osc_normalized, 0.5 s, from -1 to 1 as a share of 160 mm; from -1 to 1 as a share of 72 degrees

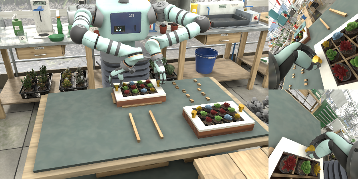R 431 -117 88, 0 0 -100, -35 -94 0, 21, tips 13 22 105, 18 56 106, 3 57 105. L 431 117 88, 0 0 -100, -97 -26 0, 24, tips 12 -20 105, 18 -58 105, 4 -56 105. Base. Camera 1549 -258 699, -85 18 -49, 21 98 0

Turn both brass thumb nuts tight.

[0.000, 0.000, 0.000, 0.000, 0.000, 0.000, 0.91, 0.006, 0.042, -0.015, -0.005, -0.025, -0.009, 0.003, -0.007, 0.000, 0.000, -0.002, 0.000, 0.000, 0.000, 0.000, 0.58, -0.001, 0.023, 0.001, 0.000, 0.052, 0.006, 0.000, 0.040, 0.000, 0.000, 0.000, 0.000]
